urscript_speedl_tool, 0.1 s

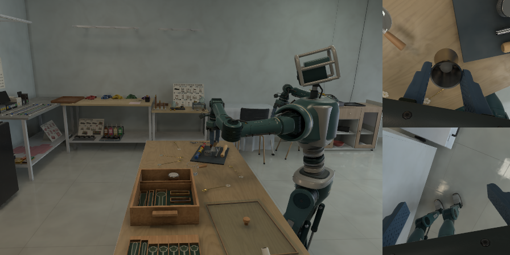R 627 413 1935, -23 97 5, 77 15 62, 110. L 139 457 1453, 0 100 1, 64 -1 77, 41. Base. Camera 1577, 1 25 97, 100 -2 0

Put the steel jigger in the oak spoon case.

speedl(in_tool([0.000, 0.000, 0.000, 0.00, 0.00, 0.00]), a=5) # right
rq_move(0) # right
speedl(in_tool([-0.037, -0.235, -0.004, -0.02, -0.04, -0.12]), a=5) # left
rq_move(180) # left
set_base([0.000, 0.000, 0.00])
